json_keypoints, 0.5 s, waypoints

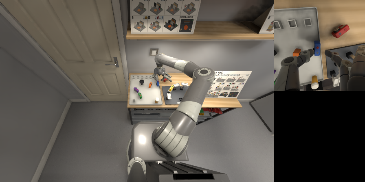R 689 -103 90, -4 -15 -99, -16 -98 16, 35, tips 0 -30 175, 30 122 159, 0 28 178, -30 125 157. Base. Camera 11 156 889, 55 -1 -84, -1 -100 0
{"arm": {"points": [693.5, -84.0, 208.4, 693.3, -75.8, 85.6, 684.8, -129.2, 94.3], "thumb": [0.0, -30.0, 175.4], "index": [30.3, 122.2, 159.2], "middle": [0.0, 28.0, 177.8], "ring": [-30.3, 124.5, 156.8]}, "base": [0.0, 0.0, 0.000]}

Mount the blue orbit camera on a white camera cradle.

{"arm": {"points": [693.1, -83.7, 164.1, 695.2, -75.5, 41.3, 686.4, -129.2, 49.9], "thumb": [0.0, -30.7, 175.3], "index": [30.3, 126.0, 155.4], "middle": [0.0, 28.1, 177.8], "ring": [-30.3, 124.0, 157.6]}, "base": [0.1, 0.0, 0.000]}
